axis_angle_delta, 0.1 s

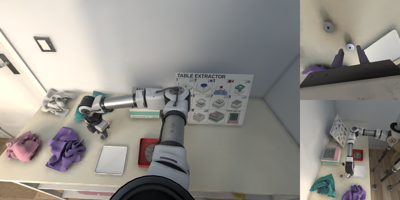R 610 272 47, -1 0 -100, -49 -87 1, 40. Base. Head 2 46. Camera 251 3 684, 70 3 -72, 4 -100 0

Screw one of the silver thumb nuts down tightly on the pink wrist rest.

position: -0.1 0.2 -0.4; rotation: 0.58 -0.20 -0.79 0.3
head: -0.1 -0.1
